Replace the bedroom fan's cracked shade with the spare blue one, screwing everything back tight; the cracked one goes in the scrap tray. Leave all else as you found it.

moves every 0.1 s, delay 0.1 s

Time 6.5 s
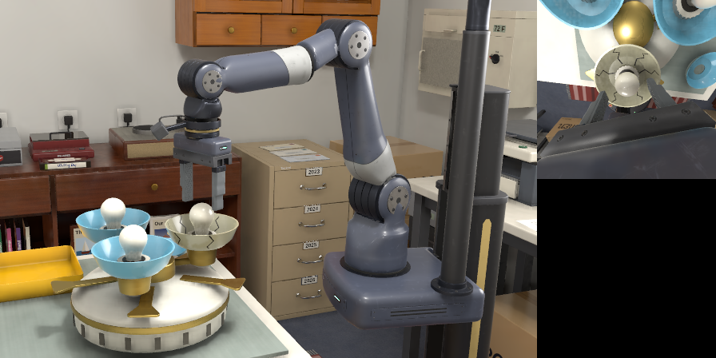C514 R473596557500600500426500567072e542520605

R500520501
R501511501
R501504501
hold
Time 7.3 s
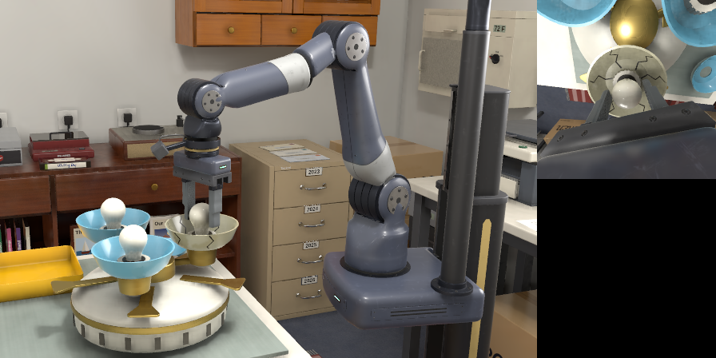C514 R473601557500600500426500567047e541521604

hold
hold
hold
R501501500500500500492
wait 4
R501501501500477500500
R501501501500454500500
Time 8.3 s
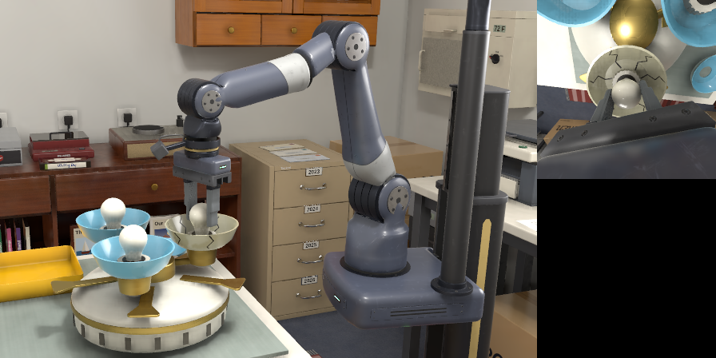C514 R473601557500600500418500557046e540521604

R501501500500445500500
R501501500500444500500
R501501500499444500500
R501501500499444500500
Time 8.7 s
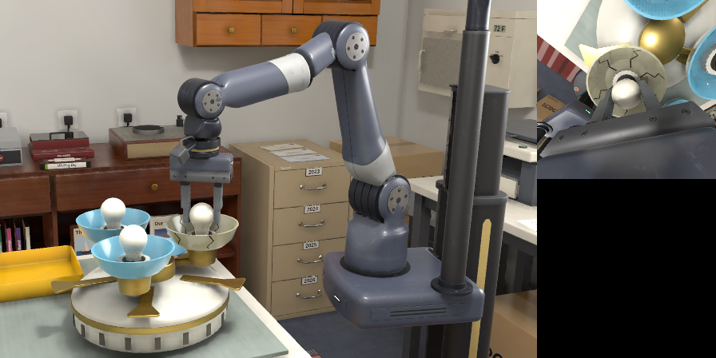C514 R473601557500600500402500478046e541520604

R501501500500444500500
R501501500500444500500
R501501500500444500500
R501501500500445500500
